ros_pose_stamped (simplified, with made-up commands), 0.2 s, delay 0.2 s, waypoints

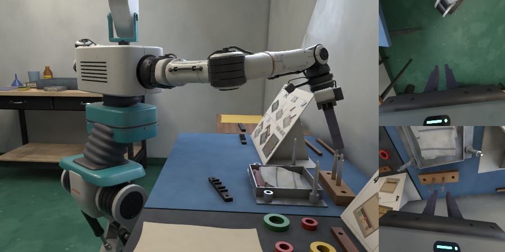R 273 -726 943, 10 -33 -94, 96 29 0, 28. L 332 275 929, 15 20 -97, -79 62 0, 19. Base. Camera -621 -933 1180, 73 64 -23, 66 -75 0
right_pose: {position: {x: 0.2734, y: -0.7261, z: 0.9429}, orientation: {x: 0.585, y: 0.792, z: -0.104, w: 0.140}}
right_gripper: {position: 0.0277}
left_pose: {position: {x: 0.3322, y: 0.2753, z: 0.9295}, orientation: {x: -0.433, y: 0.893, z: 0.056, w: 0.111}}
left_gripper: {position: 0.0191}
base: {forward: 0.0000, left: 0.0000, turn_left: 0.000}

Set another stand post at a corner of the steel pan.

right_pose: {position: {x: 0.2734, y: -0.7261, z: 0.9029}, orientation: {x: 0.582, y: 0.794, z: -0.103, w: 0.142}}
left_pose: {position: {x: 0.3317, y: 0.2758, z: 0.9296}, orientation: {x: -0.433, y: 0.893, z: 0.057, w: 0.111}}
base: {forward: 0.0003, left: 0.0000, turn_left: 0.001}
